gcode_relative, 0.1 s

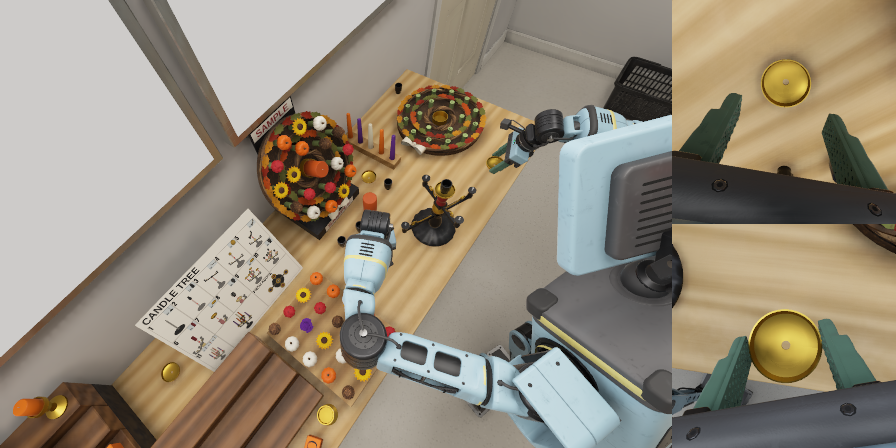R 578 -227 137, 32 27 -91, 63 -78 -1, 57. L 544 279 95, -1 0 -100, 43 90 0, 69. Base. Camera 200 515 1113, 44 -16 -88, -53 -84 -11

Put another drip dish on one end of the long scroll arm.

T1 G91 G1 X-5.5 Y14.7 Z13.2 A0.0 B0.1 C2.8 S46.7
